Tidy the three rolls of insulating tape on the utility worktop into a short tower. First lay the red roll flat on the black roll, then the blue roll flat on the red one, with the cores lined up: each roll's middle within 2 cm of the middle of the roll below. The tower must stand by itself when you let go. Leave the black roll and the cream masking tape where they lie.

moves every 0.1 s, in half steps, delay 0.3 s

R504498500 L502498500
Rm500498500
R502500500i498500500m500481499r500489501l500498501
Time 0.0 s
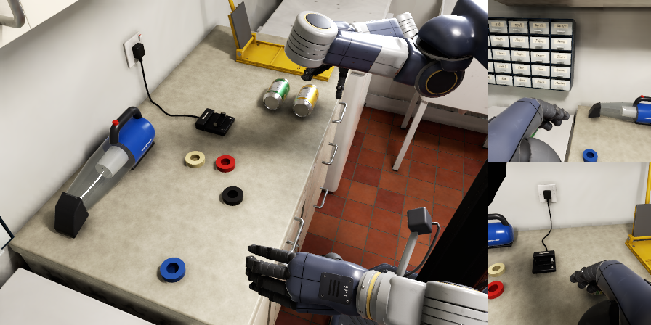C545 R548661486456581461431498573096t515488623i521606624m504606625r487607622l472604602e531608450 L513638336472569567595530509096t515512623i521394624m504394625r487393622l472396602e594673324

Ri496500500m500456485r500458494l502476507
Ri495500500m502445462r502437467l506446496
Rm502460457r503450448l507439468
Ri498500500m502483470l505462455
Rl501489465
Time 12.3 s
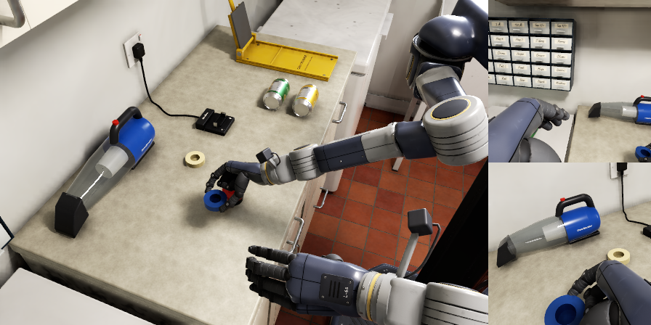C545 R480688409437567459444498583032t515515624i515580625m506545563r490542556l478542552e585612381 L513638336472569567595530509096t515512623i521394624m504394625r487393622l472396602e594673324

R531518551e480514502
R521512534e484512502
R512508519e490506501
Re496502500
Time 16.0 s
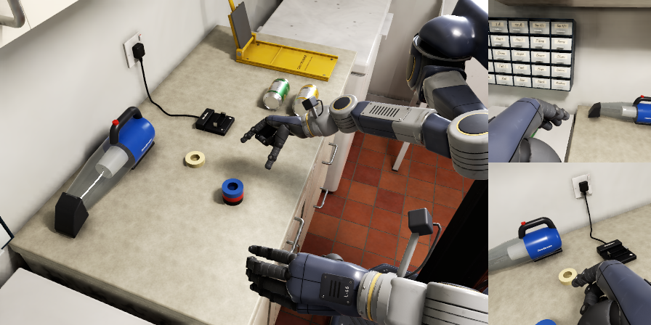C545 R504675437435565459445498584065t515492624i515601625m506544573r490540563l479539558e595617378 L513638336472569567595530509096t515512623i521394624m504394625r487393622l472396602e594673324

hold
hold
hold
hold
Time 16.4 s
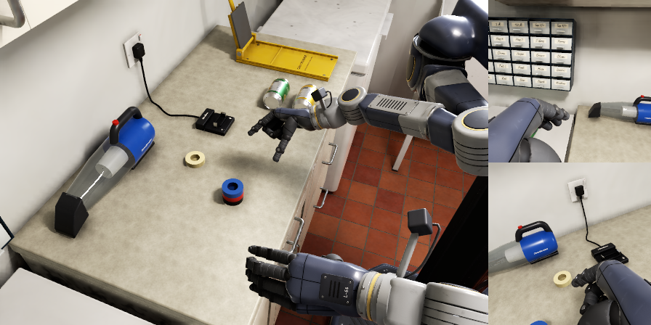C545 R507673439436565459445498584065t515492624i515601625m506544574r490540566l478539559e596615378 L513638336472569567595530509096t515512623i521394624m504394625r487393622l472396602e594673324

hold
hold
hold
hold
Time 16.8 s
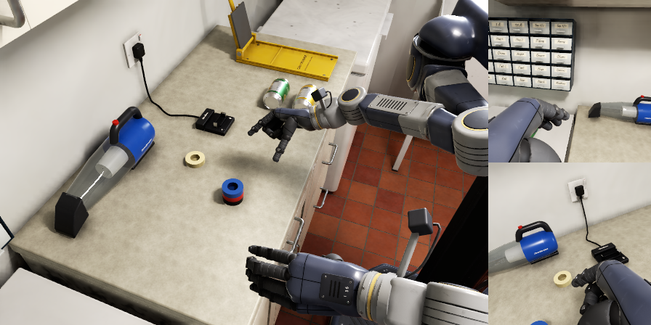C545 R507673439436564459445499584065t515492624i515601625m506544574r490540566l478539559e596615378 L513638336472569567595530509096t515512623i521394624m504394625r487393622l472396602e594673324

hold
hold
hold
hold
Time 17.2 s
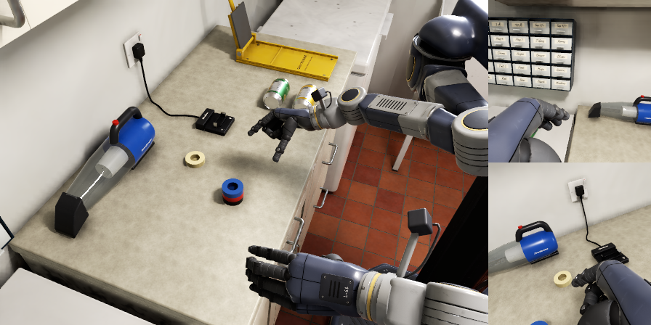C545 R507673439436564459445499584065t515492624i515601625m506544574r490540566l478539559e596615378 L513638336472569567595530509096t515512623i521394624m504394625r487393622l472396602e594673324

done
